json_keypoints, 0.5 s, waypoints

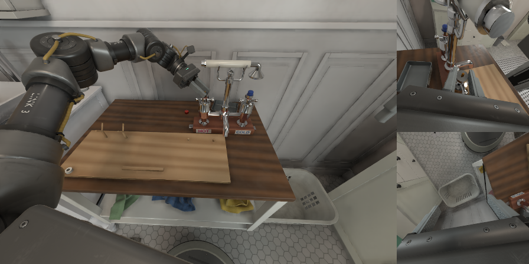R 471 -360 272, 0 0 -100, 0 100 0, 110. L 623 138 186, -20 -83 -52, -97 23 0, 25. Base. Head 16 44. Camera 127 23 458, 69 20 -70, 27 -96 0
{"right": {"points": [470.6, -360.1, 392.4, 471.1, -424.7, 272.2, 471.2, -294.7, 272.6]}, "left": {"points": [646.9, 237.2, 249.0, 601.4, 142.6, 186.5, 645.4, 132.4, 186.3]}, "base": [0.0, 0.0, 0.000], "head": [0.279, 0.771]}

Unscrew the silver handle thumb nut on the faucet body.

{"right": {"points": [472.7, -360.3, 391.5, 473.1, -425.0, 271.3, 473.1, -295.0, 271.7]}, "left": {"points": [553.2, 212.9, 249.8, 611.3, 128.6, 185.5, 633.1, 149.1, 185.3]}, "base": [0.0, 0.0, -0.001]}
